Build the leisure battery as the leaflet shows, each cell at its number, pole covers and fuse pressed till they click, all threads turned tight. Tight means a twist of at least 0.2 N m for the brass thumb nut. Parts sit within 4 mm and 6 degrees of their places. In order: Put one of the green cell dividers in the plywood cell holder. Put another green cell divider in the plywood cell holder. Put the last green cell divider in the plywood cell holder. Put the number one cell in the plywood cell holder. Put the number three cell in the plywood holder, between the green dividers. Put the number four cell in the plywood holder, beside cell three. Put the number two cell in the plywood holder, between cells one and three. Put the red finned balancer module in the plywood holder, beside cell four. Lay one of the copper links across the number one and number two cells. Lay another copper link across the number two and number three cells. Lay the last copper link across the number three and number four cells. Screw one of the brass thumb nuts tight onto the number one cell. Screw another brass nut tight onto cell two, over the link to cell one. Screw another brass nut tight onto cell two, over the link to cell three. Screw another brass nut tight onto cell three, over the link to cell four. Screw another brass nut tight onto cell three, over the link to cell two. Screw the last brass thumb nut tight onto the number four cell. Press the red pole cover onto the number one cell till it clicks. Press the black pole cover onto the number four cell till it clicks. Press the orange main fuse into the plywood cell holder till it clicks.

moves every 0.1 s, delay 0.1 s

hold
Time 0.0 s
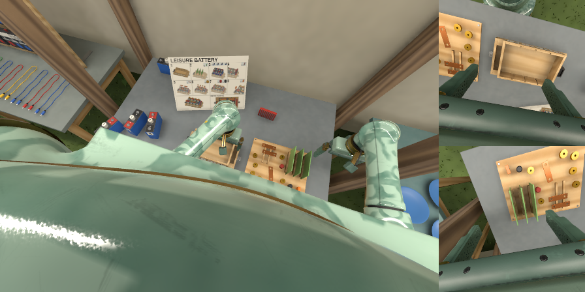C567 R609661303500600499405500532110e590603234 L505666322500600500405500532110e455609270 E519568

R500499500 L500499500
Re500504500 Le501504499
Re500507500 L500500500e502507498
R499501499 Le502507498
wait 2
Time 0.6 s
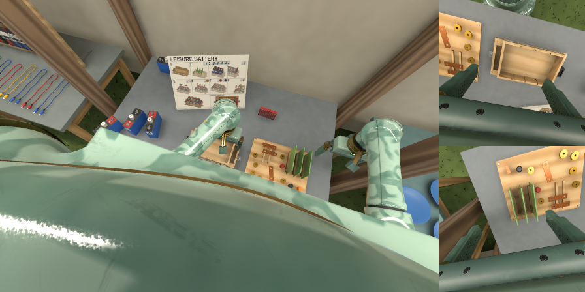C567 R609659303500600499405500532110e590603233 L505664322500600500405500532110e456609269 E519568

R500499500
hold
hold
R502492501500500500495 L494493501
R504483501500500500484 L488486503
R507470502 L479475506
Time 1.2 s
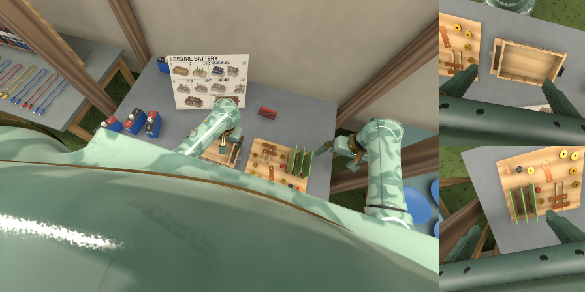C567 R609657303500600499405500532105e590603234 L504662322500600500405500532110e456609269 E519568

R509459502500500500486 L470466509e495501496
R511451503 L465460511e494501500
R511452504e514490511 L466461511e494500505
R508470503e514491507 L478475507e484500513
R503490501 L493491503e471499522
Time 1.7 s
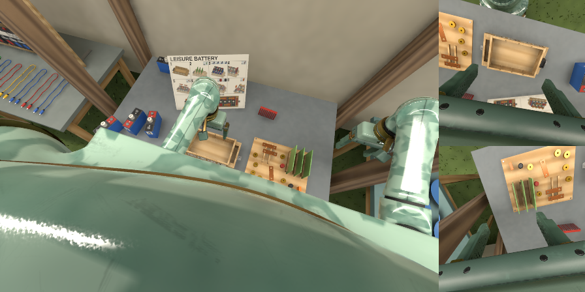C567 R614636305500600500405500532080e595600238 L490645326500600500405500532110e453610268 E519568

L499498501e463496528
L499500500500500500500e462492531
L499500500e461488535
R500499499 Le464484537
Le468479537
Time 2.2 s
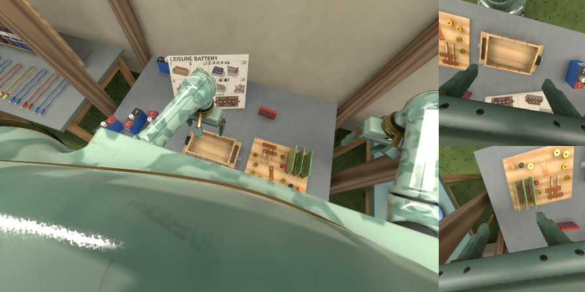C567 R615633305500600500405500532080e596599238 L488643327499600501405499532110e435607282 E519568

L501499499e472476537
R500500500500500500487 Le476474536
R502487501e514492499 L490489503e475474530
R507465503500499500482e539474498 L475471508
R511451503e555457498 L466460510
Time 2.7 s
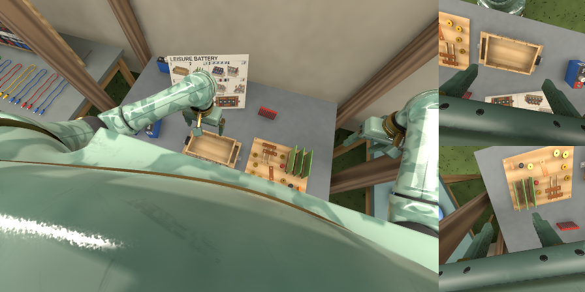C567 R615632305500600500405500532067e598597238 L486641328499600501405499532110e420595300 E519568

R512447502500500500487e556447499 L464456511
R512448502e548444500 L464456511
R513448503500500501488e540443502 L463456512
R512449503e529449504 L463457512
R511450503500500501495e521454505 L463456512
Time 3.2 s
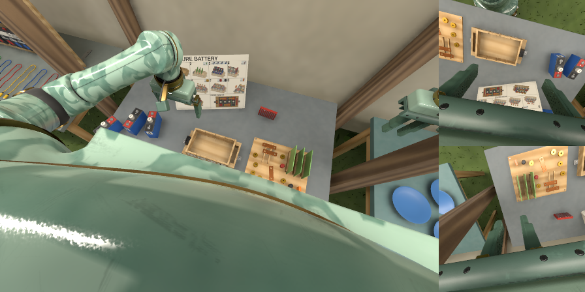C567 R622605307501600500405501532028e624571238 L468618334500600500405500532110e402578307 E519568

R509459502e514463504 L463456512
R507472501e508475503 L463456511
R504484500e504486501 L464457511
Re502494500 L466459511
L472467509
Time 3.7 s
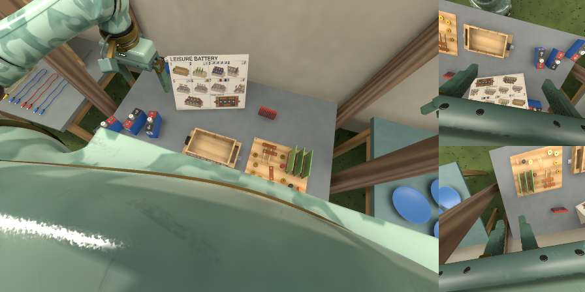C567 R626586308500600500405500532023e631554240 L448595340500600500405500532110e387557306 E519568

R500500500 L480477506
L489487503
L496495501
hold
hold
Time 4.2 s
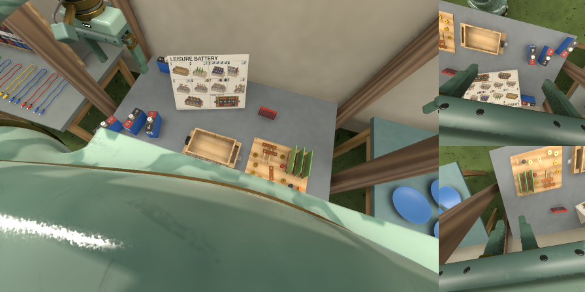C567 R626586308500600500405500532023e631554240 L439584343500600500405500532110e382548303 E519568

B500501500
B500507500
B500516500
B500527500
B501536500
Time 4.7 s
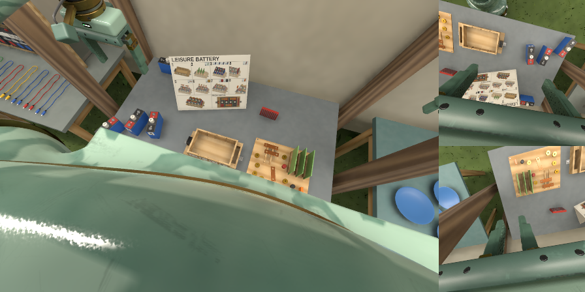C567 R626586309499600500405499532023e631554240 L439584343499600500405499532110e381548304 E519568

B501541500
B501543500
B500541499
B500537499
B500529500
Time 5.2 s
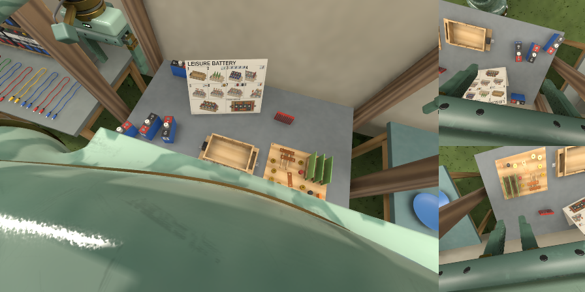C567 R626586308500600500405500532023e634554239 L439585343500600500405500532110e384548302 E519568

B501520500
hold
hold
hold
hold
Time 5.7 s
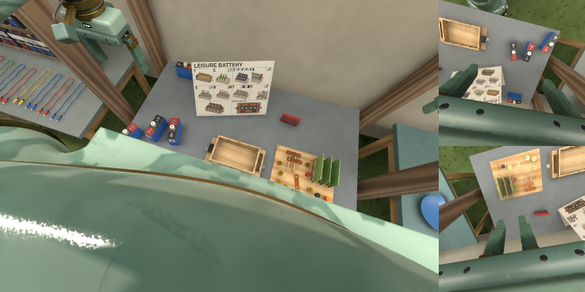C567 R626586308500600500405500532023e632554239 L439584343500600500405500532110e382548303 E519568

hold
hold
hold
hold
hold
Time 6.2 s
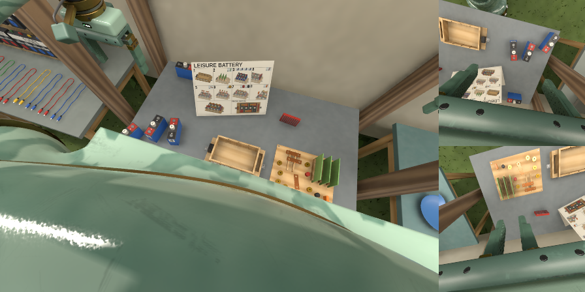C567 R626586308500600500405500532023e632554240 L439584343500600500405500532110e382548303 E519568

hold
hold
R498501500 L499501500
R499504500e502499498 L499504500e499499500
R500507500e504498497 L500508500e498500499
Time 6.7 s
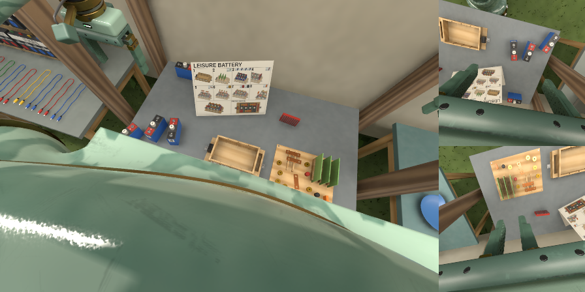C567 R626586309500600500405500532023e632554240 L439585343500600500405500532110e382548303 E519568

R501511499e504502498 L501510499e498504499
R500514499e503507498 L501513499e498509500
R500517499e502511498 L499517500e499513500
R500519500e502513499 L499520500e499515499
R499522500e501516499 L499523500e499517499
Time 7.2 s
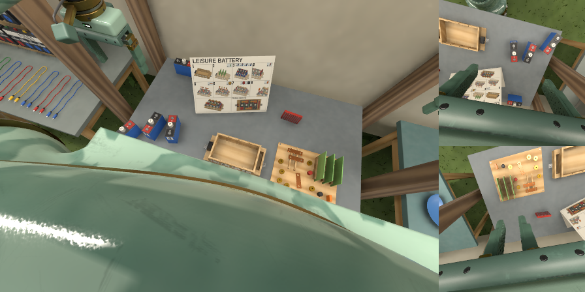C567 R626586308500600500405500532023e633548239 L439584343500600500405500532110e381544303 E519568

R500525500e501518498 L500525500e499518499
R500524499e501517498 L500523499e499518499
R500521499e501516499 L500520499e499517500
R500519499e501517500 L500519499e500518500
R500518500e501517500 L500519500e500518500
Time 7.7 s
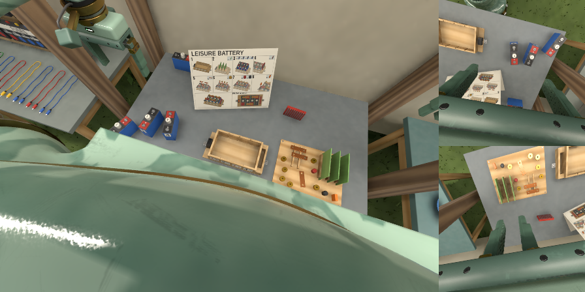C567 R626588308500600500405500532023e633547238 L439586343500600500405500532110e380542303 E519568

R500520500e501517500 L500520500e500518500
R500519500e501517500 L500519500e500518500
R500518500e501517500 L500518499e500518500
R500519499e501518500 L500519499e500518500
R500520499e501519500 L500520500e500519500
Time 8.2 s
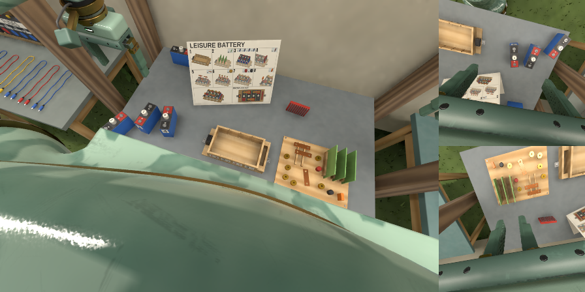C567 R626588308500600500405500532023e634545237 L439586342500600500405500532110e380542302 E519568

R500519500e501518500 L500519500e500519501
R500520500e501519500 L500520500e500520500
R500521500e501519500 L500521499e500519500
R499522499e501519500 L500522499e500520500
R500519499e501519500 L500519500e500519500
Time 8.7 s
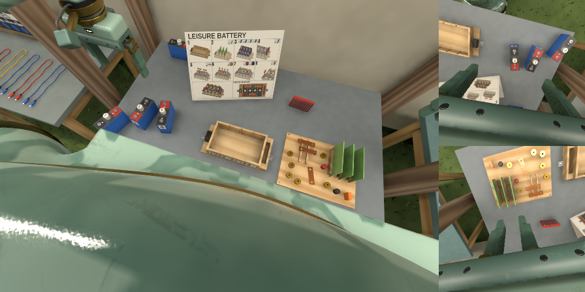C567 R626588308500600500405500532023e634544237 L439586342500600500405500532110e379541302 E519568

R500518500e501517500 L500518500e500517501
R500519500e501518501 L499519500e500518500
R500520500e501519500 L500520500e500519500
R500518500e501517500 L500518499e500518501
R500520499e501518500 L500520499e500519501
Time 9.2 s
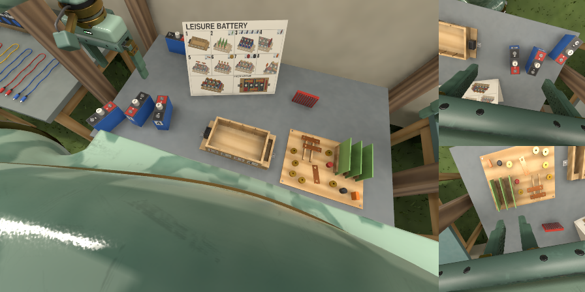C567 R625588307500600500405500532023e634544236 L439586341500600500405500532110e379541301 E519568

R500519499e501518501 L499519500e500518501
R500520500e501519501 L500520500e500518501
R500520500e501519501 L500520500e500518501
R500520500e501519501 L500520500e500519501
R500519499e501518501 L500519500e500519501
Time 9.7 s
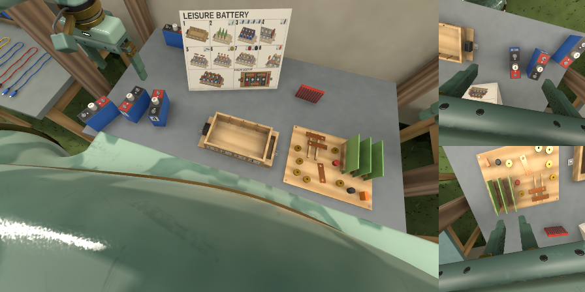C567 R625588305500600500405500532023e634543234 L438586340500600500405500532110e378540300 E519568

R500518499e501517501 L500518499e500517501
R500518500e502517501 L500518499e499516501
R500520500e502519501 L500520500e499518501
R499522500e502521501 L499522500e500521501
R499522500e502521501 L499522500e500521501
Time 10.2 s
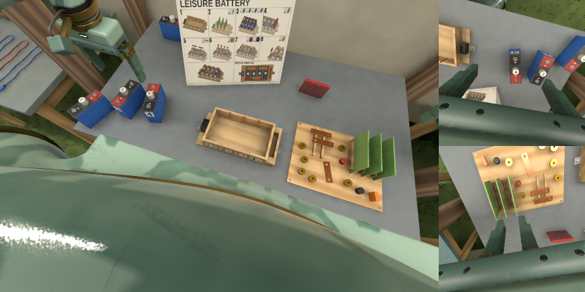C567 R624588304500600500405500532023e635542232 L437586338500600500405500532110e377538299 E519568

R500521499e502521501 L500522500e500521501
R500521499e502520501 L500521499e500520501
R500521499e502520501 L500520499e500519501
R500521500e502520501 L500521500e500518501
R500519500e502519501 L500520500e500517501
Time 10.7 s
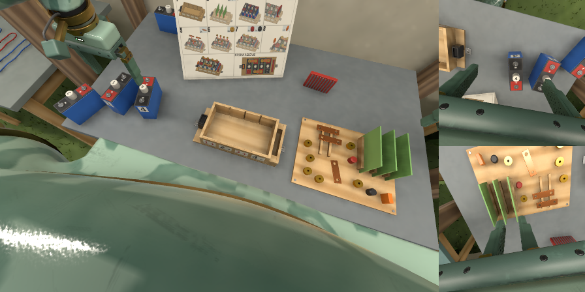C567 R623588301500600500405500532023e635541230 L436586335500600500405500532110e376537296 E519568

R500520499e502519501 L500520500e499517501
R500520499e502519501 L500519499e499518501
R500519500e502518501 L500518499e499518501
R500516500e502517501 L499516499e499516501
R499512499e502516501 L499513500e500515501
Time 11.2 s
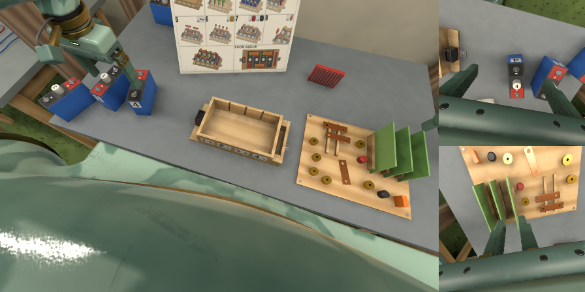C567 R622587298500600500405500532023e635540227 L435585332500600500405500532110e374536294 E519568

R499509499e502511501 L500510500e500511501
R500505499e501505501 L500506499e500506501
hold
hold
hold
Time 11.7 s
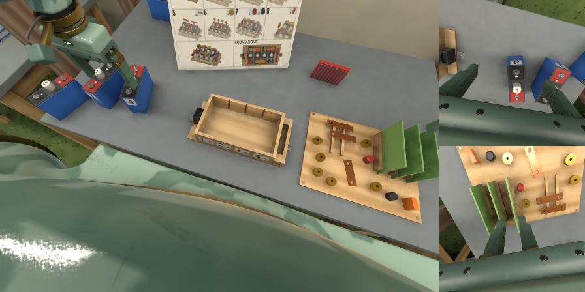C567 R622585296500600500405500532023e635540225 L435584330500600500405500532110e374536292 E519568

R500501500
hold
hold
R499503500
R499507500
R499512501
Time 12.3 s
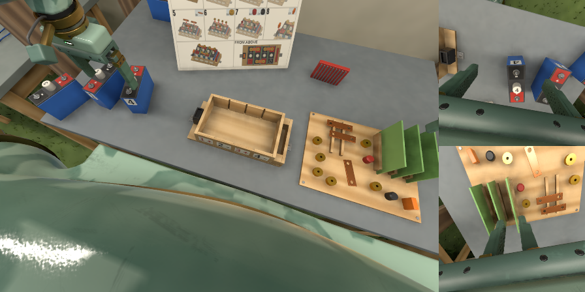C567 R622586296500600500405500532023e635540225 L435584330500600500405500532110e374536292 E519568

R499516501
R498515500
R499510500
R499505500500500500500
hold
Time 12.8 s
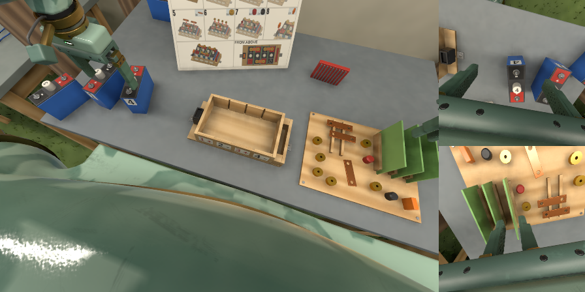C567 R621593296500600500405500532023e635543225 L435584330500600500405500532110e374536292 E519568

hold
hold
R501504500
R501509500
R501515501
R500519501
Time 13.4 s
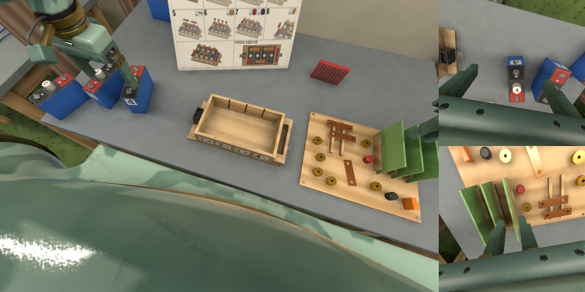C567 R621595296500600500405500532023e635544225 L435584330500600500405500532110e374536292 E519568

R500522500
R500522500
R500519500
R500515500
R500510500
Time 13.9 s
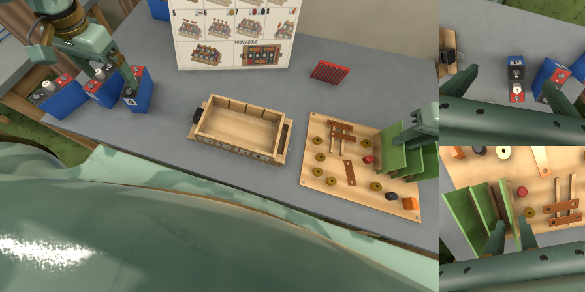C567 R621606297500600500405500532023e634548226 L435584330500600500405500532110e374536292 E519568

R500506499
hold
hold
hold
R500500500500500500476
hold
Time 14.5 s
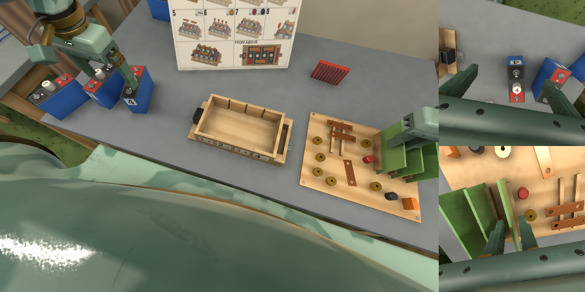C567 R621609297500600500405500532023e634549226 L435584330500600500405500532110e374536292 E519568

hold
hold
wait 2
R500494500
R500488500
R499478500
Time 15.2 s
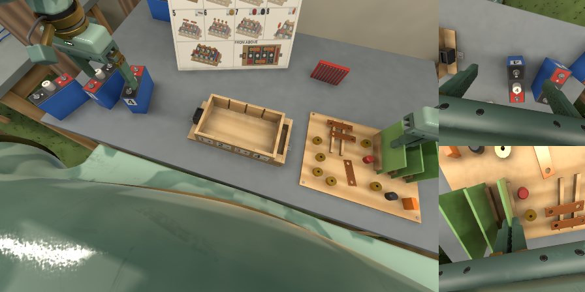C567 R621609297500600500405500532003e634549226 L435584330500600500405500532110e374536292 E519568

R496470500
R485466502
R471469505
R457476508
R448482510
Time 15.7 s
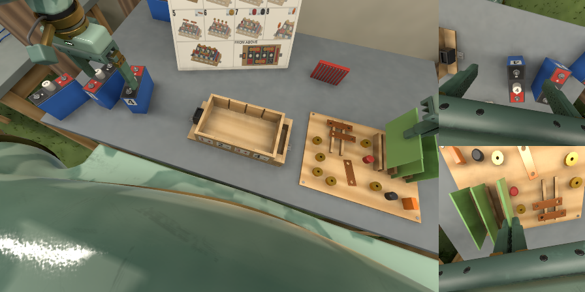C567 R615594298500600500405500532003e634544228 L435584330500600500405500532110e374536292 E519568

R445486511
R444487511
R444488510
R443488510
R443489511
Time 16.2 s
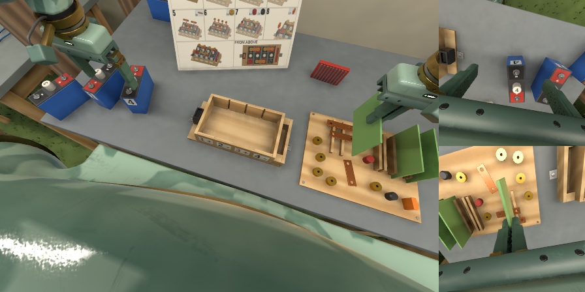C567 R586586304500600500405500532003e630541247 L435584330500600500405500532110e374536292 E519568

R443491511e474493544
R442492511e470494544
R443493510e466493542
R443494511e463492539
R442495511e458492537
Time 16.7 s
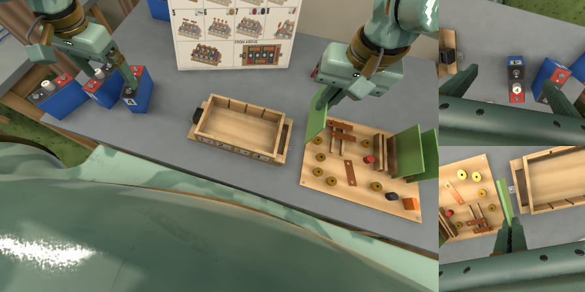C567 R555581310500600499405501532003e615536270 L435584330500600500405500532110e374536292 E519568

R442496511e455494534
R442497511500500501500e452496531
R442499511e450497527
R443500511e448498523
R446504510e451502518
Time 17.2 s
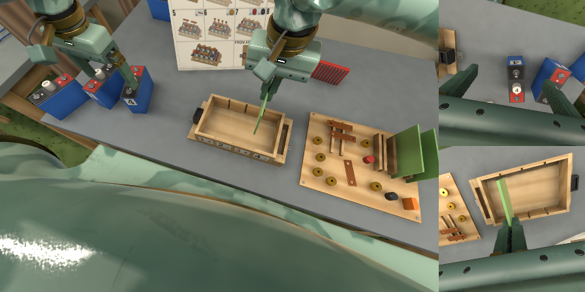C567 R524580316501600499405501532003e590533288 L435584330500600500405500532110e374536292 E519568

R453509509e456508513
R469518507
R484525504
R496521501
R500513500
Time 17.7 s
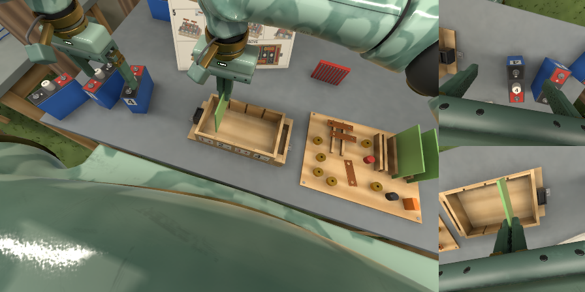C567 R504587320500600499405501532003e571537294 L435584330500600500405500532110e374536292 E519568

R500506500
R500502500
hold
hold
R501502500
R501505501
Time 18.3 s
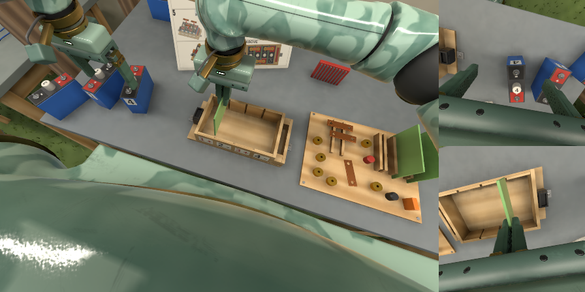C567 R503591320500600499405500532003e571540294 L435584330500600500405500532110e374536292 E519568

R501508501
R500509501
R500509501
R500507500501500500500
R500505500
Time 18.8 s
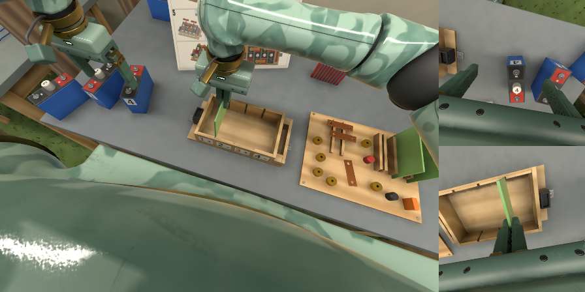C567 R504595321500600499405500532003e571543294 L435584330500600500405500532110e374536292 E519568

R500503500
hold
R500500499
hold
hold
R500503500
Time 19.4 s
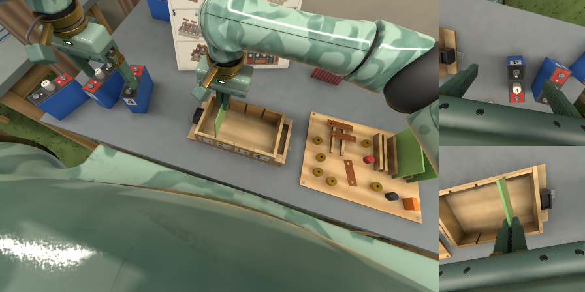C567 R504597321500600500405500532003e571544293 L435584330500600500405500532110e374536292 E519568

R500508500e499510498
R500514499
R500519499
R500520500
R500518500
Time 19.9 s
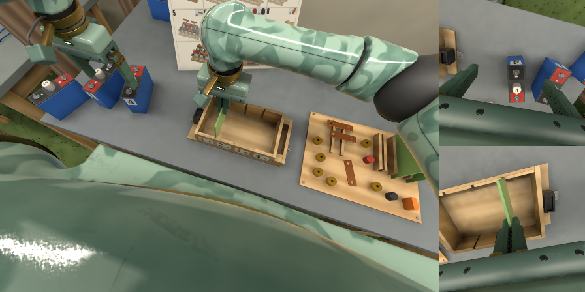C567 R504603321500600500405500532003e571549293 L435584330500600500405500532110e374536292 E519568

R500512499
R500506499
R500502499
hold
hold
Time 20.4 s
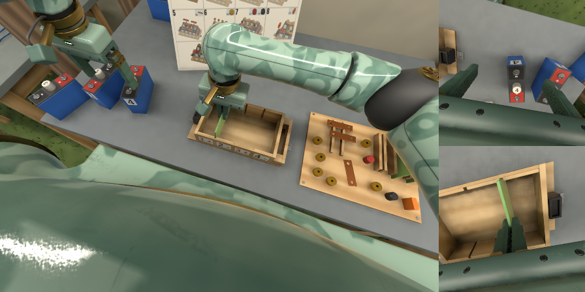C567 R504609321500600500405500532003e570553292 L435584330500600500405500532110e374536292 E519568

R500500500500500500519
hold
hold
hold
R500497499
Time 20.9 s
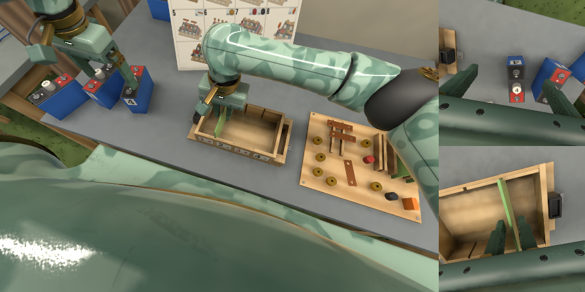C567 R504609321500600500405500532022e570553292 L435584330500600500405500532110e374536292 E519568

R501492499
R501484500
R501474500
R508469498
R520468495e520479500
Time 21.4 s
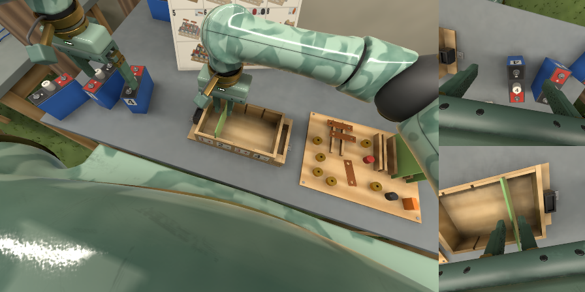C567 R504601321500600500405500532022e571549293 L435584330500600500405500532110e374536292 E519568

R535473492e534484494
R547482490e544489488
R555489489e549493482
R557491488e550495477
R558492487e549496473
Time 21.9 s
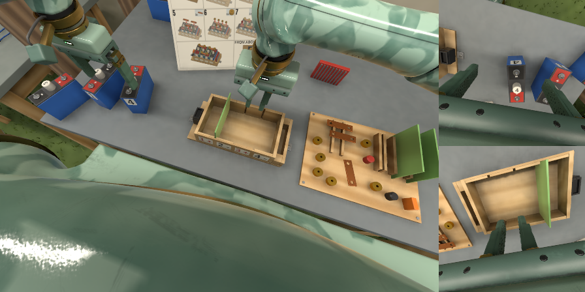C567 R526590316499600501405499532022e590541288 L435584330500600500405500532110e374536292 E519568

R558494487e547497469
R559494487e543498466
R559495487e539500463
R558497487
R558497487
